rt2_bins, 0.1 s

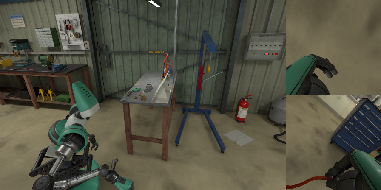R 483 -546 656, 17 -9 -98, 85 -49 19, 0, tips 15 40 125, 25 52 126, 7 51 126, -10 43 56, -22 42 51. L 151 438 211, -51 -1 -86, -70 -58 42, 46, tips 15 -16 124, 24 -78 126, 7 -77 126, -10 -40 66, -21 -39 59. Base. Camera 439 -1182 1574, 21 90 -39, 97 -24 -4

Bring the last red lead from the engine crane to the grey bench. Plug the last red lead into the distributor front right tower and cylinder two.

0 128 128 128 128 128 128 255 128 128 128 128 128 128 128 128 128 128 128 128 128 128 128 128 128 128 128 128 128 132 128 128 128 128 128 128 128 128 128 128 128 128 128 128 128 128 128 128
